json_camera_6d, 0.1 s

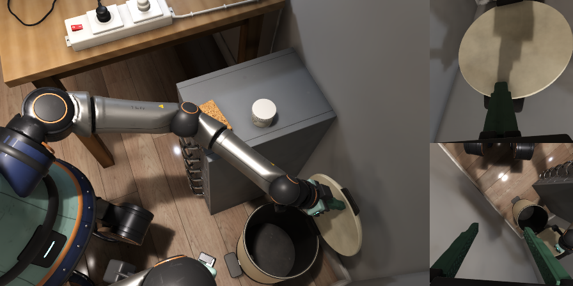R -31 234 492, 0 43 90, 40 -83 40, 80. L 332 166 872, 77 27 58, -16 -80 58, 0. Camera 1443, 0 -43 -90
{"right": {"position": [-0.031, 0.234, 0.492], "rotation": [-0.917, -0.360, 0.173, 0.399, -0.826, 0.397], "gripper": 0.080}, "left": {"position": [0.332, 0.166, 0.872], "rotation": [-0.619, 0.536, 0.574, -0.157, -0.801, 0.578], "gripper": 0.000}}

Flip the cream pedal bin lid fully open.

{"right": {"position": [-0.031, 0.234, 0.493], "rotation": [-0.917, -0.360, 0.172, 0.399, -0.826, 0.397], "gripper": 0.080}, "left": {"position": [0.334, 0.164, 0.873], "rotation": [-0.615, 0.539, 0.576, -0.161, -0.801, 0.577], "gripper": 0.000}}
